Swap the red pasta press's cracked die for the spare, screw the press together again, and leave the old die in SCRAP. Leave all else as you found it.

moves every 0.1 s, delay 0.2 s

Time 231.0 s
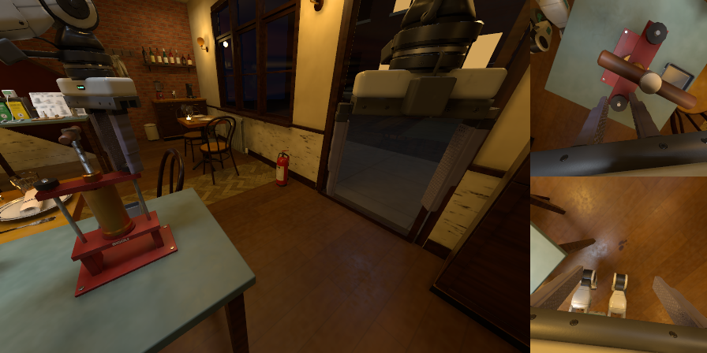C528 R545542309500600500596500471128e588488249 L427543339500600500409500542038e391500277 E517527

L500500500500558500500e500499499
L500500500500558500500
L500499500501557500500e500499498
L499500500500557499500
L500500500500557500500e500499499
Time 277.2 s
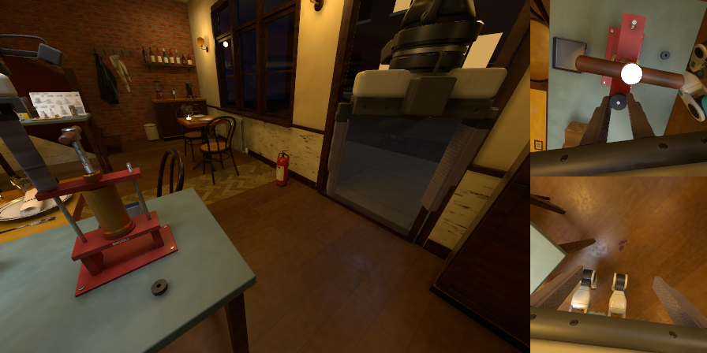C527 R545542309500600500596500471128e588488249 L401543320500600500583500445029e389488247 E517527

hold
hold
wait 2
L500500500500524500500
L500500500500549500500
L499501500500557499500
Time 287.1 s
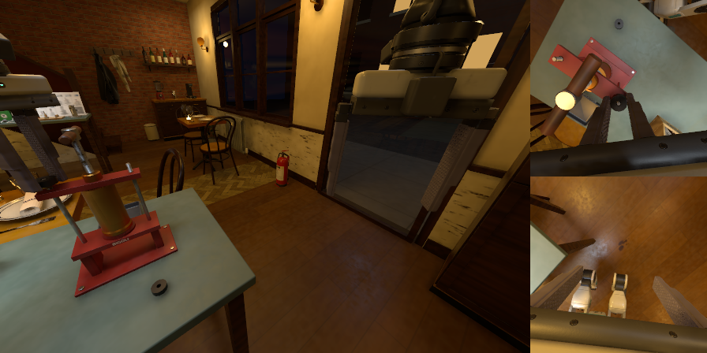C528 R545542309500600500596500471128e588488249 L402542321500600500495500400029e387491248 E517527

L500496499499443500500e505496500
L500496499499447500500
L500497499500467500500
hold
hold
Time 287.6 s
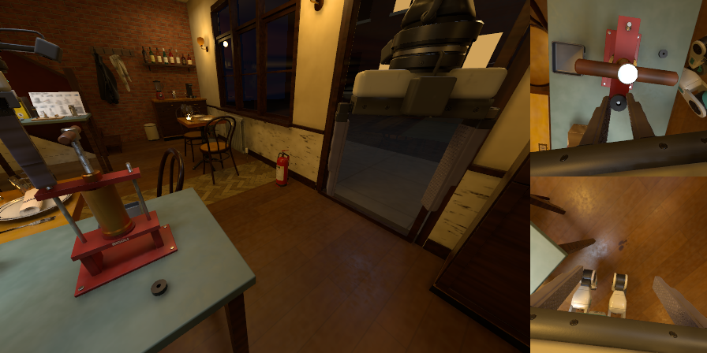C528 R545542309500600500596500471128e588488249 L402541320500600500582500443029e389489248 E517527

L500500499499500500500
hold
L500498499
L500493499
L499487497500503500500
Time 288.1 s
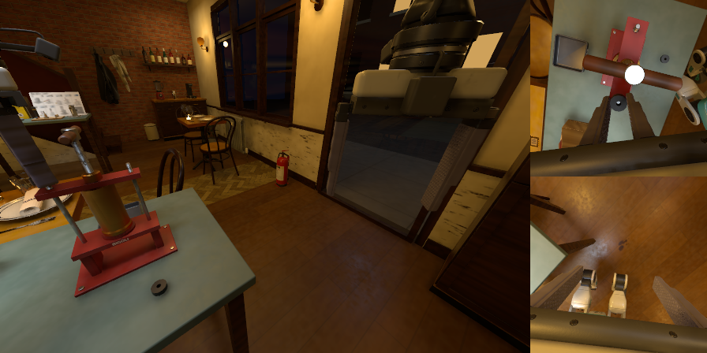C528 R545542309500600500596500471128e588488249 L402541320500600500585500447029e390488247 E517527

L495482488500512500500
L490481477500524500500
L486494468500536500500
L485512464500544500500
L488529470500549500500e473533476
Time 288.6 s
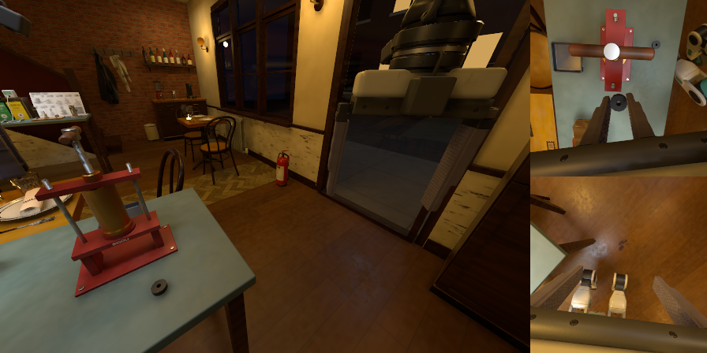C528 R545542309500600500596500471128e588488249 L399534315500600500573500432029e388489244 E517527

L492539478499553501500e483525477
L496543483499554501500e489520480
L499543487499555500500e491519483
L500544490500555500500e490522487
L500544492500554500500e487529491
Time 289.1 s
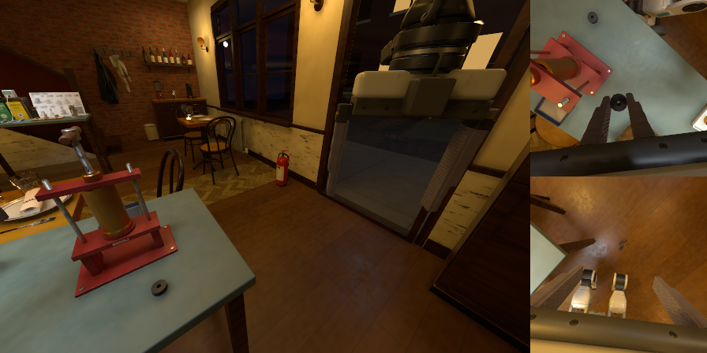C528 R545543309500600500596500471128e588488249 L394552300500600500478500402029e376505231 E517527

L500544492500554500500e487532494
L500546493500555500500e490529493
L500549493500554500500
L501551493500552500500
L501546495500543501500
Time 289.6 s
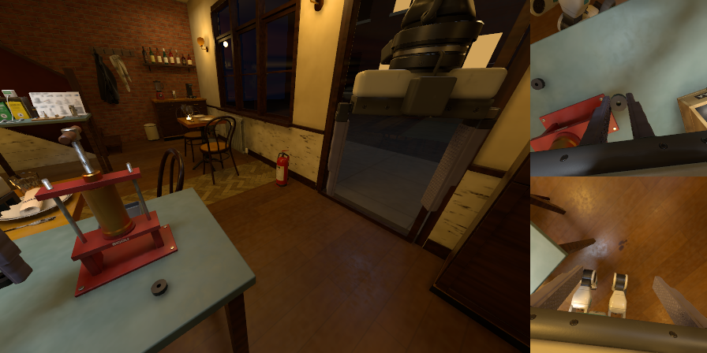C528 R545542309500600500596500471128e588488249 L394577295501600500405501470029e370520225 E517527

L501538497500531501500
L500526499500516500500
L500515500
L500507500
L500503499500500500515
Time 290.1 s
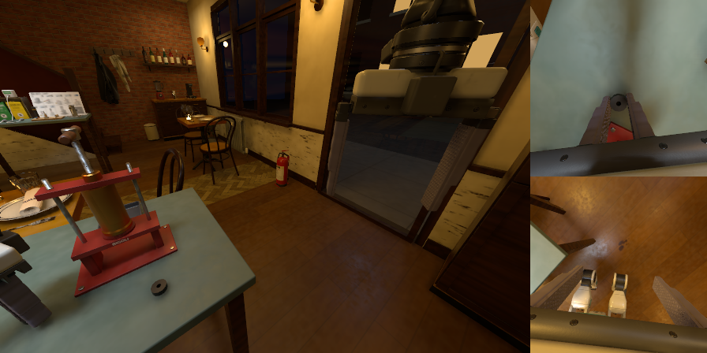C528 R545542309500600500596500471128e588488249 L394598294500600500404500528029e369526223 E517527

hold
hold
hold
hold
hold
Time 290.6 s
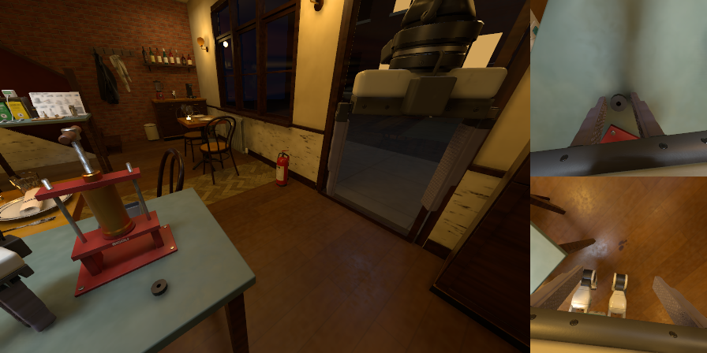C528 R545542309500600500596500471128e588488249 L394599293500600500404500528044e369526223 E517527

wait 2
L500488501500499500500
L500473501501495499504
L501460501502484497500e501501494
L501451503502472495508e502496496
L499447506502463493500e503491498
L496445509501457491504
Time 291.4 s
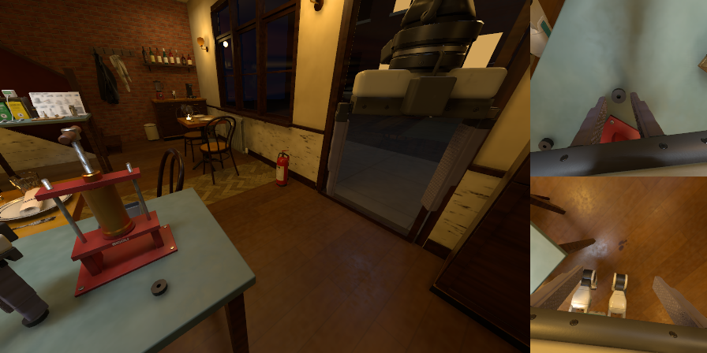C528 R545542309500600500596500471128e588488249 L394589294502600502401502517044e369526222 E517527

L491446511500453489500
L488449512499451488505
L492450515498451487500
L498451519496451486505
L506454525495452485500e515465513
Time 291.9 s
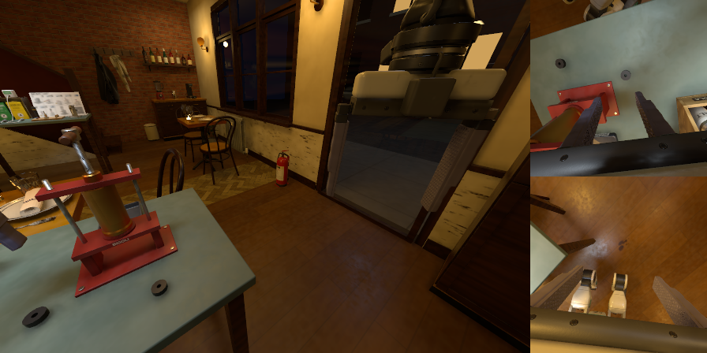C528 R545543309500600500596500471128e588488249 L391559299515598511422518440061e372518221 E517527

L515459530494453484504e513471518
L524472534493455484500e505485523
L530489537493458484503e499495524
L533510536492461483500e494505520
L533528532492465484500e494507513
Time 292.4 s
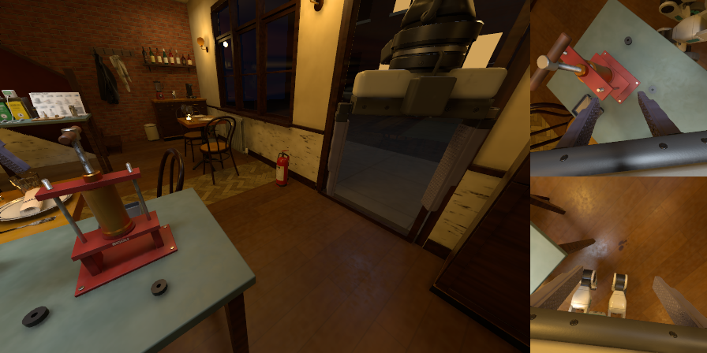C527 R545542309500600500596500471128e588488249 L397536313529594521504520402070e377503230 E517527

L529538526494475488500
L524541520497485492500
L518536514499493496500
L512528509
L508519505
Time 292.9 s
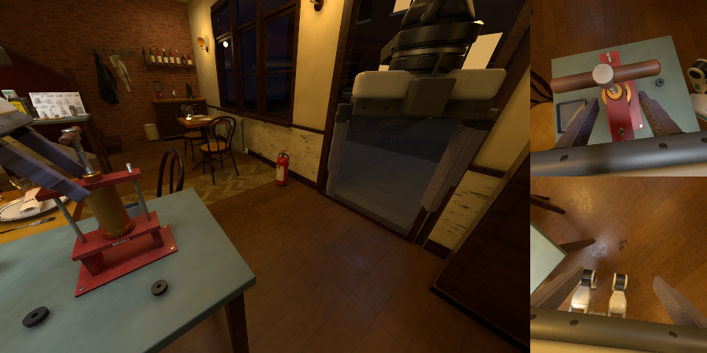C528 R545543309500600500596500471128e588488249 L413550328538589527557501418073e375505237 E517527

L506514504500500500500
L503509503
L501504502500500500460
L501501500500500500460
L500501500500500500460
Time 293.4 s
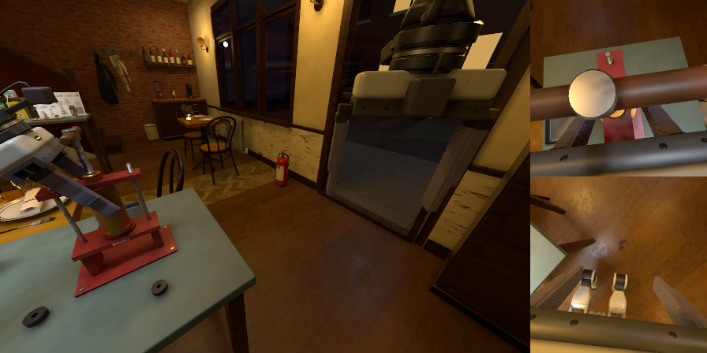C528 R545543309500600500596500471128e588488249 L417560332538588527559500419073e374507240 E517527

L500500500
L500500500500500500460
L501500499500500500460
L501500499500500500490
L501500500500500500490
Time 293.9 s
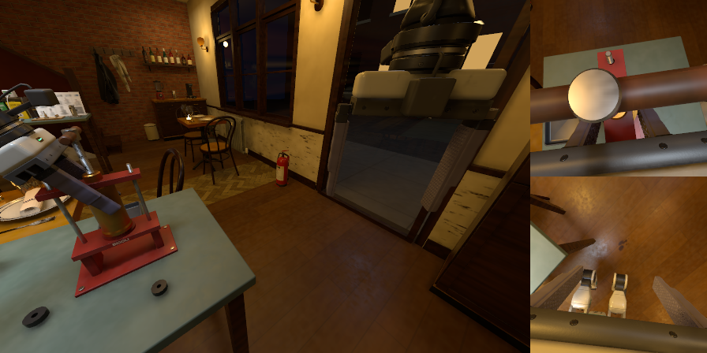C528 R545543309500600500596500471128e588488249 L417561332538588528559500419053e374507240 E517527

L501500500500500500490
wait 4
L501496499
L501491499
L501484499
L501477500
L500475500
L499476500
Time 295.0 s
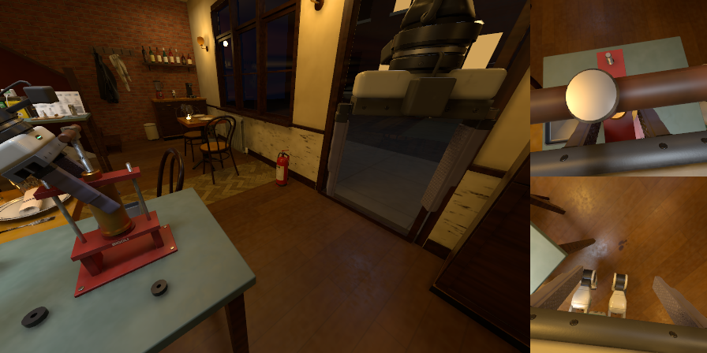C528 R545542309500600500596500471128e588488248 L418559331538589527559500419053e375507240 E517527

L499473499
L499474500
L495477508
L490483518e505494517
L488491530e506495527
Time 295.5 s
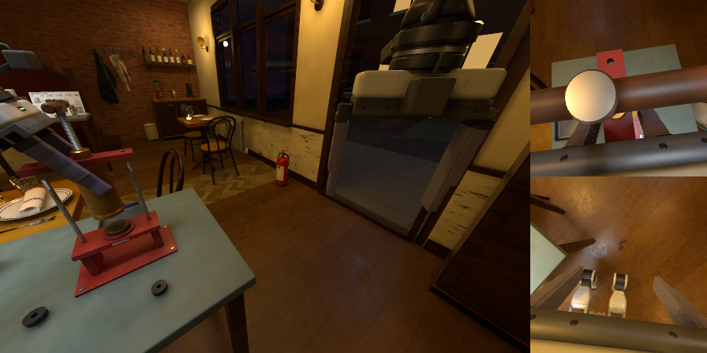C528 R545542309500600500596500471128e588488248 L418549332538589527559500419053e376504241 E517527

L490499538e507497534
L497509540e508499535
L506516538e509500532
L512521535e508503530
L514523533e506509530
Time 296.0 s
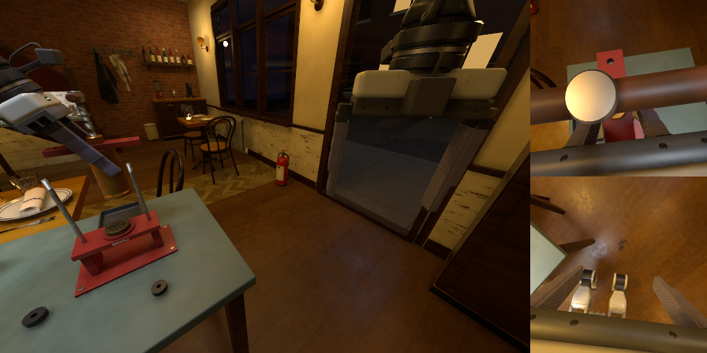C528 R545542309500600500596500471128e588488248 L413547348538589527559499419053e380502257 E517527

L515525531
L516525530
L516524531e511509529
L515524530e511513530
L513524528e513511528
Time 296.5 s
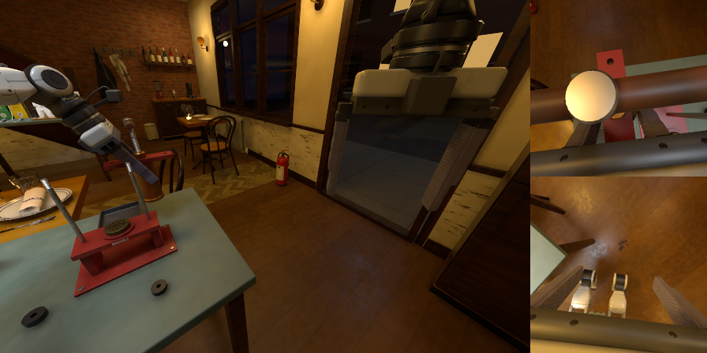C528 R545542309500600500596500471128e588488248 L420564367538589527559499419053e385505274 E517527

L512522525e512512524
L508516517e506513516
L504511508e501509508
L501506502e499504503
L501502500e499502501
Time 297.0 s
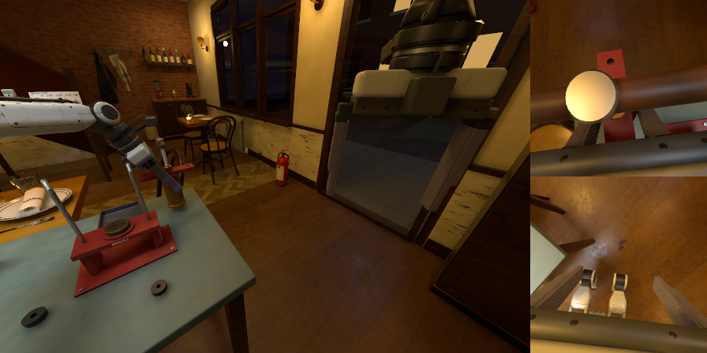C528 R545542309500600500596500471128e588488248 L427580381538589527559499419053e391513289 E517527

L500500499e500500500
L501501500500500500525
L501501499500500500500
hold
hold
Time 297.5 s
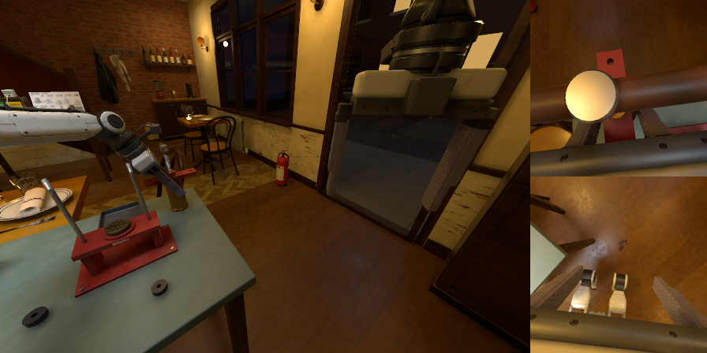C528 R545542309500600500596500471128e588488249 L427584383538588528559500419053e391515290 E517527

hold
hold
hold
hold
hold
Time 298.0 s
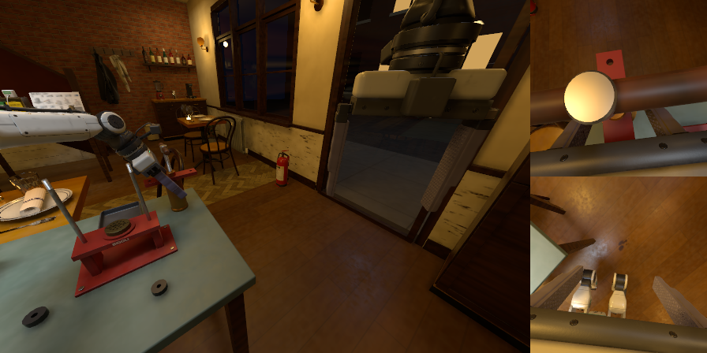C528 R545542309500600500596500471128e588488249 L427584383538588528559500419078e391515290 E517527

hold
hold
L499500500
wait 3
L495489496
L490476492
L486467489
L483463487500500501497
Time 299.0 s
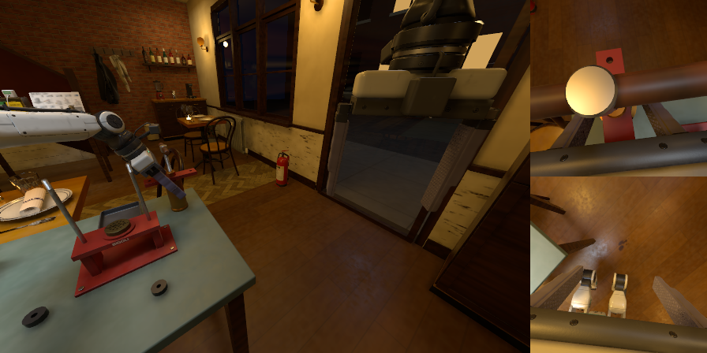C528 R545542309500600500596500471128e588488248 L426583382538588527559500419078e390514289 E517527

L481464478498502505500
L479468468495505509500
L481478456493508514500
L485491446491509517492
L491503441489510518500
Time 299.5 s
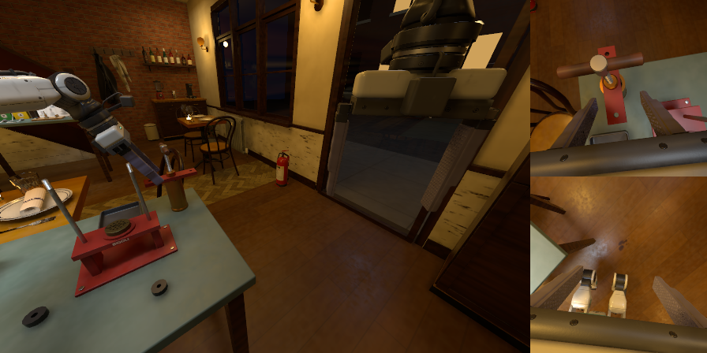C528 R545542309500600500596500471128e588488249 L417564371533591524556502417075e386509280 E517527

L497511441489510517497
L501517444490509515500e496491479
L504521448491507511500
L505523462494504506500
L504523478
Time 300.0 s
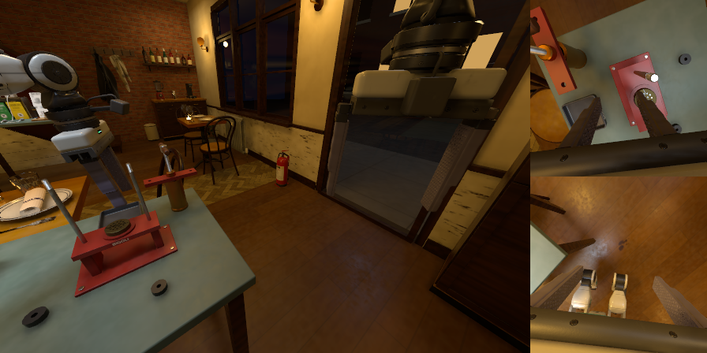C528 R545542309500600500596500471128e588488249 L413566341506600505540503409064e382503267 E517527

L503519490
L501514496
L500509499
L500505500500500500460
L500502500500500501460
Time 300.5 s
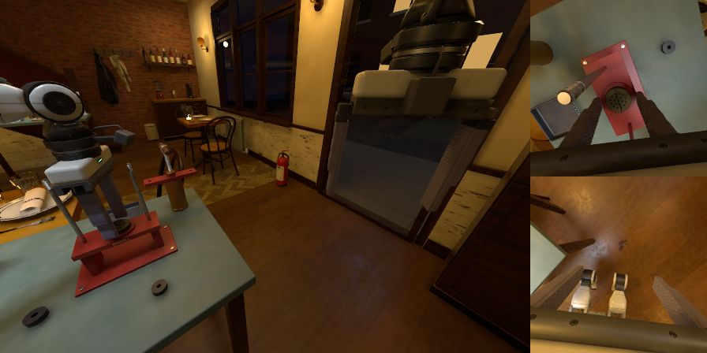C528 R545542309500600500596500471128e588488249 L414576329500600500537500407064e379506263 E517527

L500500500500500501460
L500500500500500500460
L500500499500500499490
L500500499500500500490
L500500499499500500490
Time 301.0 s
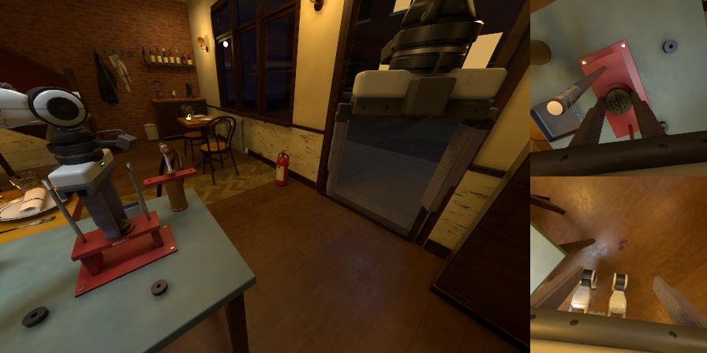C528 R545542309500600500596500471128e588488249 L414577329500600500537500407047e379506263 E517527

hold
L500500499500500500500
hold
hold
hold
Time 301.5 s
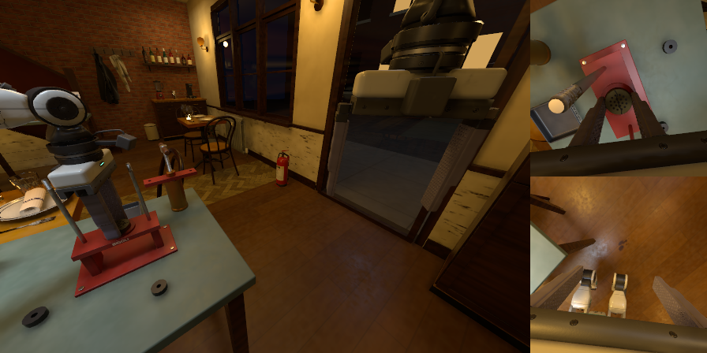C528 R545542309500600500596500471128e588488249 L414577329500600500537500407047e379506263 E517527

hold
L500494499
L499488500
L494482506
L488481514
L479486525
L471494534
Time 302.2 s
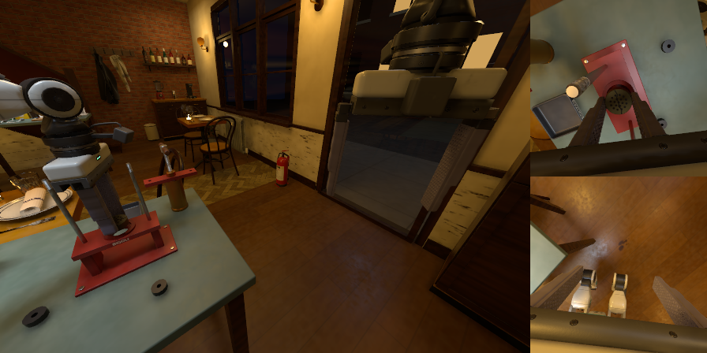C528 R545542309500600500596500471128e588488249 L414574330500600500537500407047e380505263 E517527

L468504537
L468513537
L470520536
L471524535
L472527532
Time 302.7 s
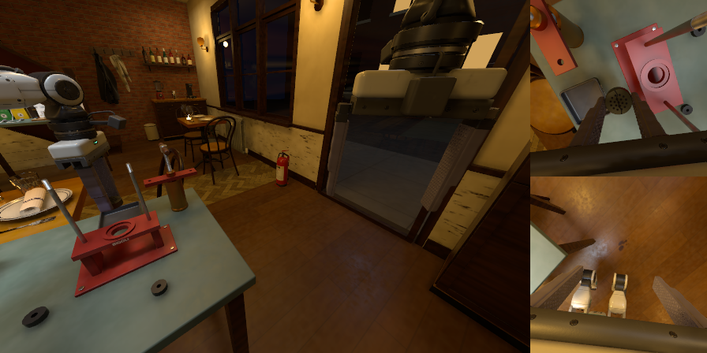C528 R545542309500600500596500471128e588488249 L400571346501600499537499407047e384506274 E517527

L476527527
L484523519
L492518510
L497510504
hold
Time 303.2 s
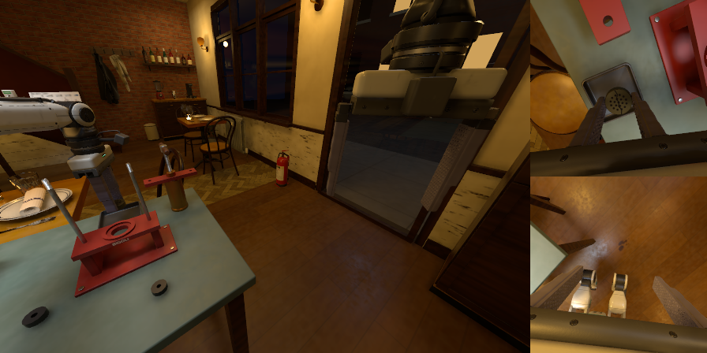C528 R545542309500600500596500471128e588488248 L385586363500600499537499407047e390513288 E517527

hold
hold
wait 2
L500508499
L499516499
L499517499
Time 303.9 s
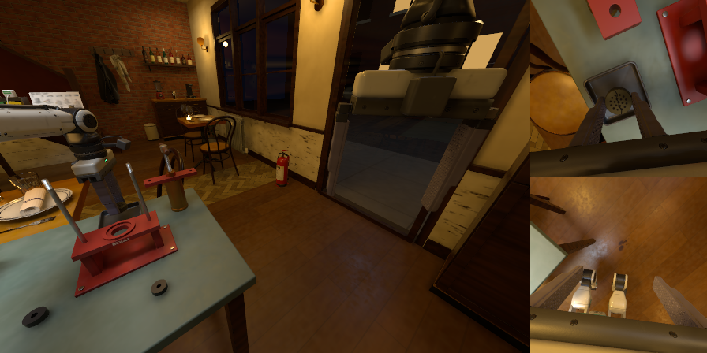C528 R545542309500600500596500471128e588488249 L384589364500600500537500407047e390515289 E517527

L500514500
L500510500
L500507500500500500517
hold
hold
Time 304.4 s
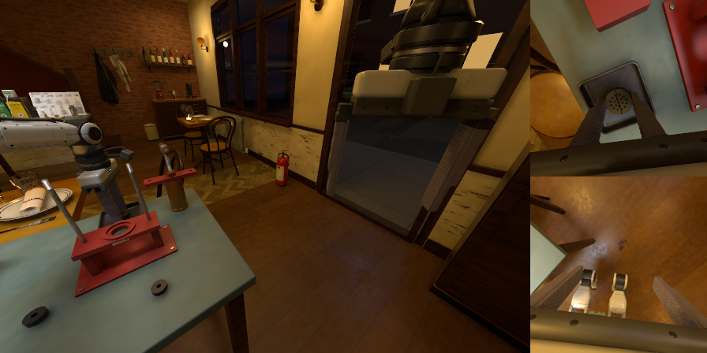C528 R545542309500600500596500471128e588488249 L384597364500600500537500407047e389517290 E517527

hold
hold
hold
L500491499
L499481495
L498478483
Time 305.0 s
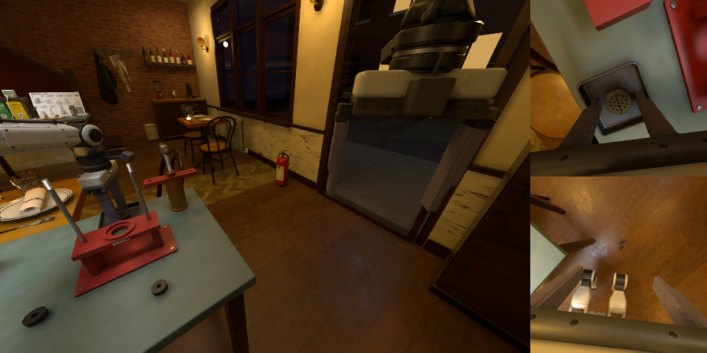C528 R545542309500600500596500471128e588488249 L384598364500600500537500407064e389518290 E517527

L496481470
L496483463
L496485461
L496486461
L497487462e486499465
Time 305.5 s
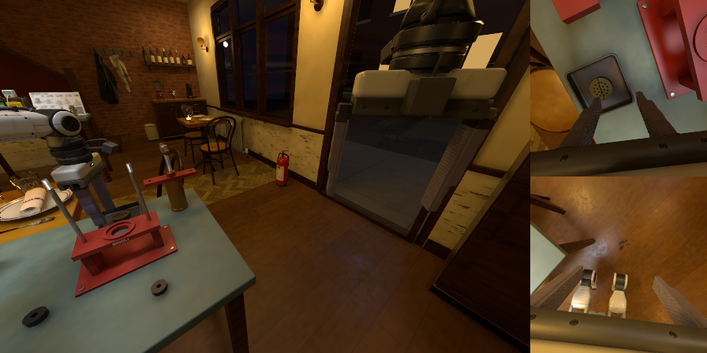C528 R545542309500600500596500471128e588488249 L382588352500600501537501407064e381515277 E517527

L497488462e495483465
L496487457e499477460
L496485451e500480454
L497485447e503483450
L499486446
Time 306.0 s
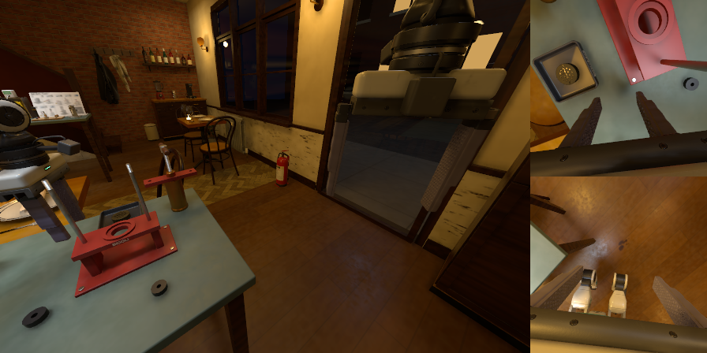C528 R545543309500600500596500471128e588488249 L380580331500600501537501407064e373512255 E517527

L502487448
L506489451
L508492460e504505462
L506494472e497515475
L503497485e496512488
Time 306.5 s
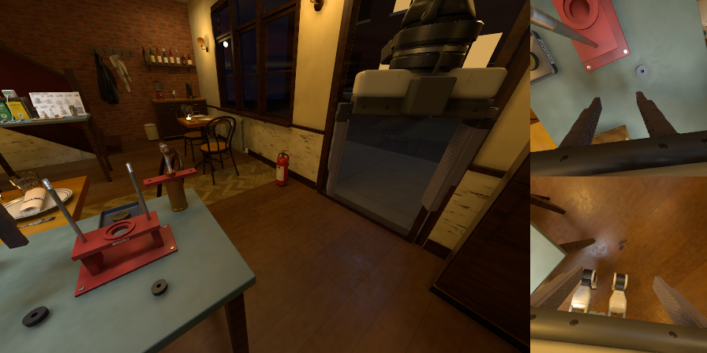C528 R545542309500600500596500471128e588488249 L381573303500600501537501407064e377505227 E517527

L501498494
hold
hold
hold
hold
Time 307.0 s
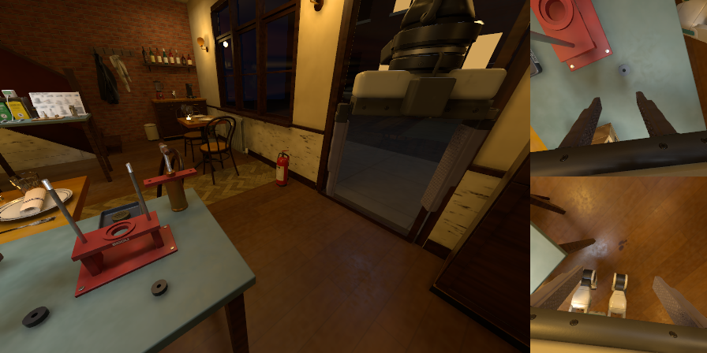C528 R545542309500600500596500471128e588488249 L383572294500600500537500407064e376509220 E517527

hold
hold
L500500501
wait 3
B497500505
B492500517
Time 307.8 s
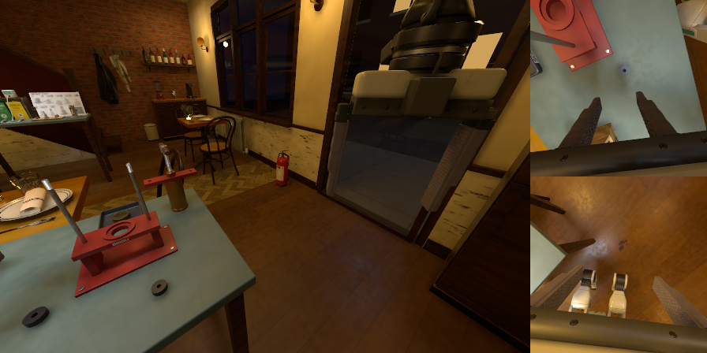C528 R545542309500600500596500471128e588488249 L383572295500600500537500407064e376509220 E517527

L500499499 B485500533
L499499498 B478499548
R498499500 L499500498 B473498559
B471498565
B470498566
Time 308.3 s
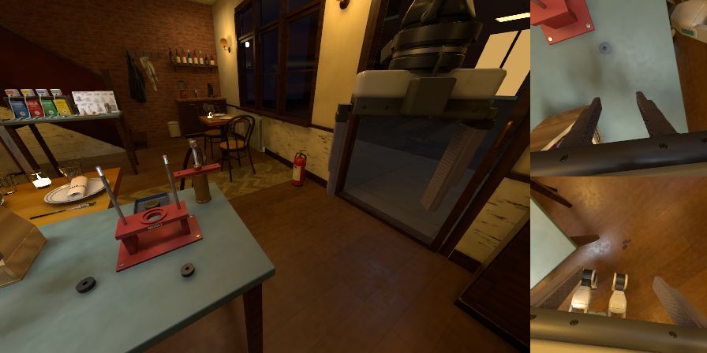C528 R545542309500600500596500471128e589488248 L383571294500600500537500407064e377509224 E517527

L500500500 B471498563
B475499556
B480499545
R501501501 B487500530
L501500501 B494500513
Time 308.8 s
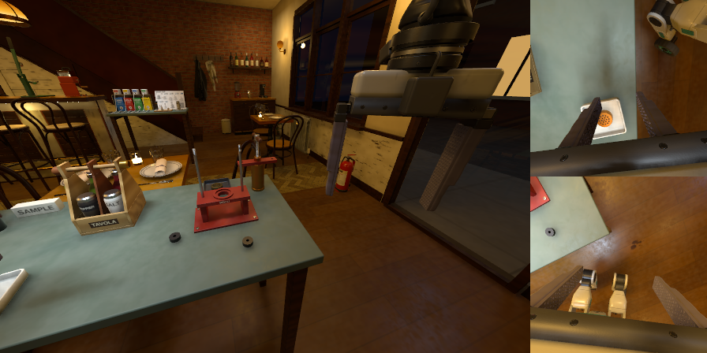C527 R545542309500600500596500471128e589488249 L383571294500600500537500407064e377509223 E517527

R502501500 L501500502
hold
hold
hold
hold
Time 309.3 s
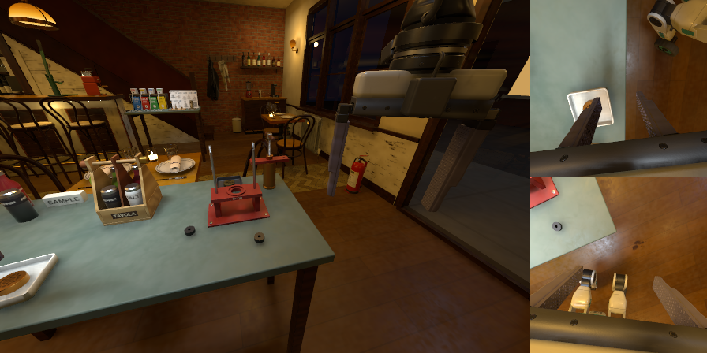C528 R546543309500600500596500471128e588488249 L383571295500600500537500407064e376509220 E517527

hold
E505501
E524506
E555513
E589521
E616528
E631531
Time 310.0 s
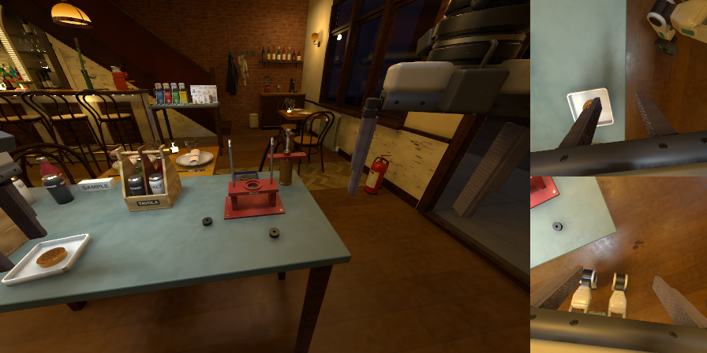C529 R556542302500600500591500458128e590488237 L393571310500600500524500403064e376509238 E525529

E630531
E615527
E587521
E551512
hold
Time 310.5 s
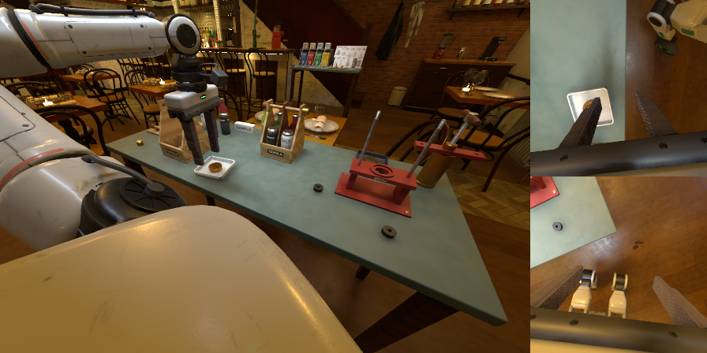C538 R591538253500600500545500411128e577484181 L467567360500600500459500409064e409505314 E563538

hold
hold
hold
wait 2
L500503511
L500507523
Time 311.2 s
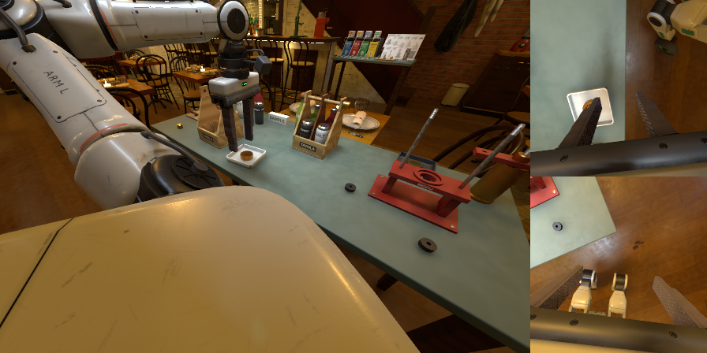C540 R593538242500600500534500406128e570484172 L484567364500600500448500415064e420504325 E570540

L501512534
L501516540
L500521540
L499524535
L499522523
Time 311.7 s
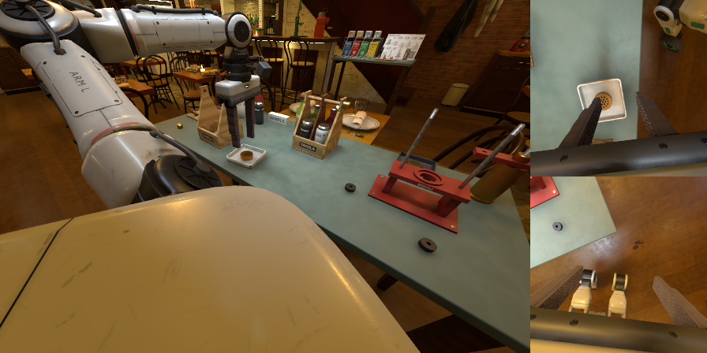C540 R593538242500600500534500406128e570484172 L484571377500600499448499415064e425507332 E570540

L499517512
L500509504
hold
hold
hold
